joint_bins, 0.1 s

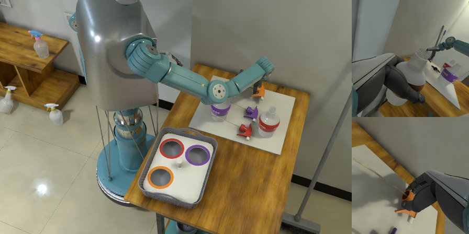R joints 58 21 -47 57 62 -66 -33, 593 -172 862, -10 -10 -99, 62 77 -14, 26, tips 14 23 124, 21 65 126, 4 64 125. L joints -37 28 -27 126 -34 -3 112, 246 54 888, 24 -91 -34, -97 -26 0, 80, tips 15 4 124, 21 -101 126, 4 -82 126. Torso joints 351. Base. Camera -163 -1236 2151, 20 61 -77, 95 -32 0

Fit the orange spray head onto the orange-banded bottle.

132 132 130 140 129 118 136 31 128 128 128 128 128 128 128 128 128 128 128 128 128 128 128 128 172 128 128 128 128 128 128 128 128 128 128 128 128 128
